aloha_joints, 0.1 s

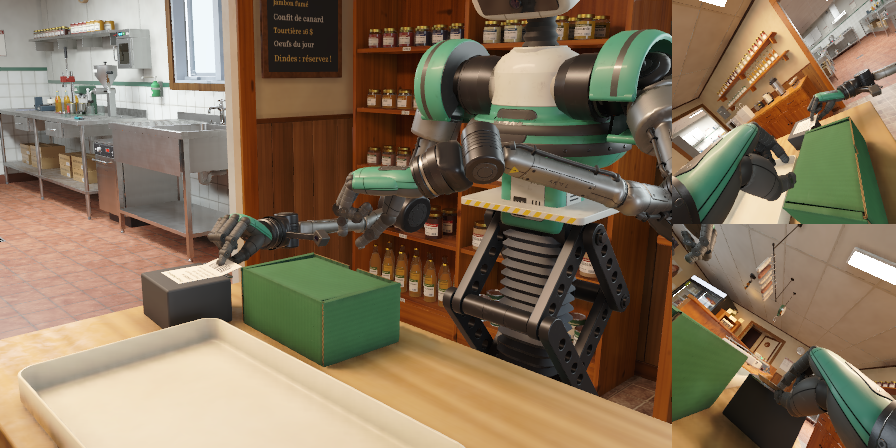R joints 8 14 0 88 111 -21 -95, 612 -212 83, 81 30 -51, 48 18 86, 0, tips 15 41 124, 16 54 125, 7 44 73, -10 40 66, -22 39 59. L joints 49 38 -39 90 92 -54 -40, 564 68 178, 19 -41 -89, -39 80 -45, 6, tips 15 -31 125, 15 -62 125, 6 -43 75, -10 -40 66, -21 -39 60. Torso joints 333. Base. Camera 1179 751 403, -63 -74 -22, -76 65 0
[0.855, 0.655, -0.684, 1.567, 1.613, -0.939, -0.697, 0.06, 0.015, -0.031, 0.125, 0.015, -0.062, 0.125, 0.006, -0.043, 0.075, -0.010, -0.040, 0.066, -0.021, -0.039, 0.060, 0.146, 0.243, 0.008, 1.542, 1.933, -0.371, -1.654, 0.00, 0.015, 0.041, 0.124, 0.016, 0.054, 0.125, 0.007, 0.044, 0.073, -0.010, 0.040, 0.066, -0.022, 0.039, 0.059, 0.333, 0.000, 0.000, 0.000]

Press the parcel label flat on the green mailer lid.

[0.876, 0.633, -0.673, 1.516, 1.667, -0.991, -0.777, 0.07, 0.015, -0.032, 0.125, 0.015, -0.062, 0.126, 0.006, -0.043, 0.075, -0.009, -0.040, 0.066, -0.021, -0.039, 0.060, 0.144, 0.243, 0.008, 1.545, 1.932, -0.371, -1.653, 0.00, 0.017, 0.054, 0.119, 0.019, 0.039, 0.120, 0.007, 0.044, 0.071, -0.010, 0.040, 0.063, -0.020, 0.039, 0.057, 0.333, 0.000, 0.000, 0.000]
